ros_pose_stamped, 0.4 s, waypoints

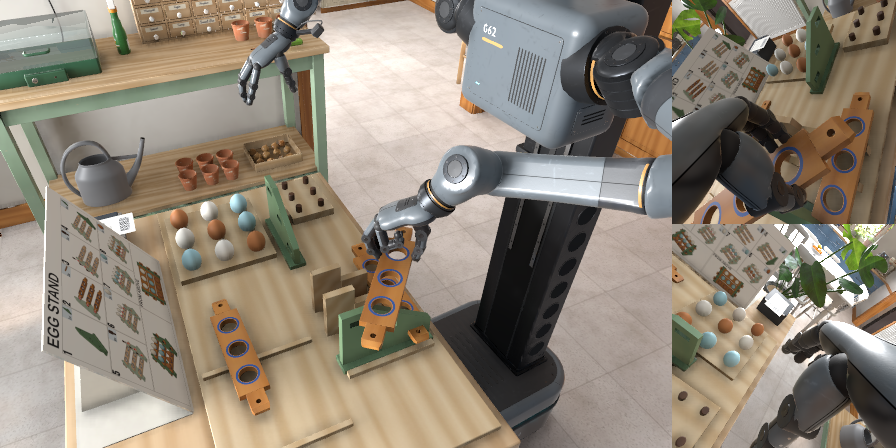R 470 -415 289, 0 0 -100, 100 0 0, 96, tips 17 -13 122, 29 106 123, 6 107 125, -18 107 121. L 445 126 194, 1 4 -100, -72 69 2, 50, tips 16 -14 124, 27 -80 125, 6 -80 125, -14 -43 56. Base. Camera 840 681 812, -34 -69 -63, -89 45 -2
right_pose: {position: {x: 0.4704, y: -0.4148, z: 0.2887}, orientation: {x: 0.707, y: 0.707, z: 0.000, w: 0.000}}
right_gripper: {position: 0.0960}
right_thumb: {thumb_x: 0.0168, thumb_y: -0.0127, thumb_z: 0.1219}
right_index: {index_x: 0.0291, index_y: 0.1060, index_z: 0.1235}
right_middle: {middle_x: 0.0056, middle_y: 0.1070, middle_z: 0.1246}
right_ring: {ring_x: -0.0180, ring_y: 0.1068, ring_z: 0.1211}
left_pose: {position: {x: 0.4448, y: 0.1258, z: 0.1940}, orientation: {x: -0.393, y: 0.919, z: 0.019, w: 0.013}}
left_gripper: {position: 0.0499}
left_thumb: {thumb_x: 0.0164, thumb_y: -0.0140, thumb_z: 0.1236}
left_index: {index_x: 0.0266, index_y: -0.0803, index_z: 0.1248}
left_middle: {middle_x: 0.0056, middle_y: -0.0804, middle_z: 0.1246}
left_ring: {ring_x: -0.0135, ring_y: -0.0426, ring_z: 0.0561}
base: {forward: 0.0000, left: 0.0000, turn_left: 0.000}

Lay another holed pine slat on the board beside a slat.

right_pose: {position: {x: 0.4701, y: -0.4153, z: 0.2883}, orientation: {x: 0.707, y: 0.707, z: 0.000, w: 0.000}}
left_pose: {position: {x: 0.4540, y: 0.0098, z: 0.1937}, orientation: {x: -0.589, y: 0.807, z: 0.024, w: 0.021}}
left_gripper: {position: 0.0347}
left_thumb: {thumb_x: 0.0194, thumb_y: -0.0449, thumb_z: 0.1167}
left_index: {index_x: 0.0256, index_y: -0.0643, index_z: 0.1228}
left_middle: {middle_x: 0.0056, middle_y: -0.0646, middle_z: 0.1206}
left_ring: {ring_x: -0.0134, ring_y: -0.0426, ring_z: 0.0560}
